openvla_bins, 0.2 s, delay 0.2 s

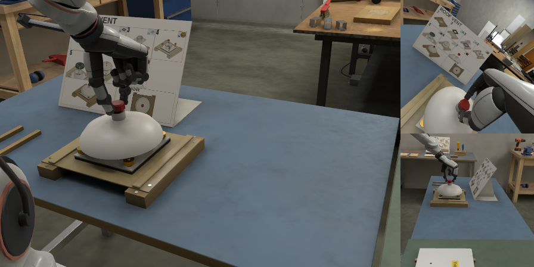R -189 -73 930, 5 88 47, 42 -45 79, 19, tips 21 38 176, 22 93 178, 10 64 99, -14 58 88, -31 58 80. Base. Camera 526, -4 -88 -47

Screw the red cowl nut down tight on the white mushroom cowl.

128 128 128 128 128 128 19 118 135 128 138 122 128 128 128 128 128 128 128 128 128 128 128 128 128
